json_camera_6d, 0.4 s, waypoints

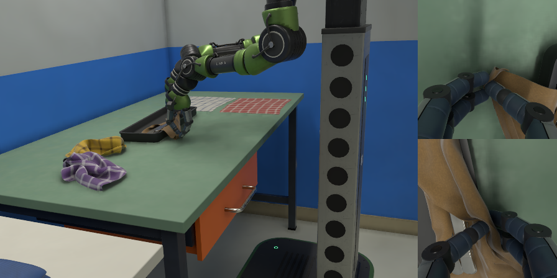R -119 -89 1567, 5 96 28, 93 6 -37, 0, tips 0 -6 146, 12 7 148, -12 7 148. L -100 -23 1430, 6 96 29, -93 -5 37, 0, tips 0 6 145, 12 -6 147, -12 -4 147. Base. Camera 1204, -5 -96 -28
{"right": {"position": [-0.119, -0.089, 1.567], "rotation": [0.376, -0.279, 0.884, 0.925, 0.061, -0.374], "gripper": 0.000, "thumb": [0.000, -0.006, 0.146], "index": [0.012, 0.007, 0.148], "middle": [-0.012, 0.007, 0.148]}, "left": {"position": [-0.100, -0.023, 1.430], "rotation": [-0.365, 0.287, -0.886, -0.929, -0.054, 0.366], "gripper": 0.000, "thumb": [0.000, 0.006, 0.145], "index": [0.012, -0.006, 0.147], "middle": [-0.012, -0.004, 0.147]}, "base": [0.000, 0.000, 0.000]}

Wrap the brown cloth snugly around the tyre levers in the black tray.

{"right": {"position": [-0.114, -0.093, 1.567], "rotation": [0.378, -0.280, 0.882, 0.924, 0.059, -0.377], "gripper": 0.000, "thumb": [0.000, -0.005, 0.142], "index": [0.012, 0.006, 0.144], "middle": [-0.012, 0.006, 0.145]}, "left": {"position": [-0.097, -0.026, 1.428], "rotation": [-0.366, 0.284, -0.886, -0.929, -0.052, 0.366], "gripper": 0.000, "thumb": [0.000, 0.007, 0.143], "index": [0.012, -0.007, 0.145], "middle": [-0.012, -0.007, 0.145]}, "base": [0.000, 0.000, 0.000]}
